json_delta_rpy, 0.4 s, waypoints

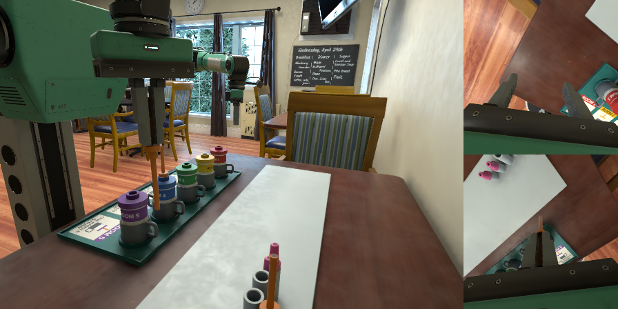R 565 -263 250, 1 0 -100, -53 -85 -1, 7. L 418 432 160, 0 0 -100, 38 -93 0, 72. Base. Camera 791 -539 326, -36 89 -28, 93 38 2

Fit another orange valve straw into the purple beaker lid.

{"right": {"position": {"x": -122.3, "y": 80.2, "z": -7.4}, "rotation": {"roll": 0.2, "pitch": 0.3, "yaw": 0.0}, "grip": 0.03}, "left": {"position": {"x": -0.1, "y": 0.4, "z": -0.3}}}
